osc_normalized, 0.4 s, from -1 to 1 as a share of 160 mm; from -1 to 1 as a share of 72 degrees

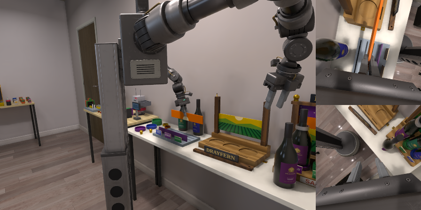R 506 -292 391, -4 34 -94, 99 10 0, 40. L 346 410 193, 20 -27 -94, -83 -56 -2, 5. Base. Camera 20 -942 542, 9 98 -19, 99 -10 -4

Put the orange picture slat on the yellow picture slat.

[0.000, 0.000, 0.000, 0.000, 0.000, 0.000, 0.27, 0.368, -0.272, 0.359, 0.004, -0.015, 0.001, 0.91, 0.000, 0.000, 0.000]
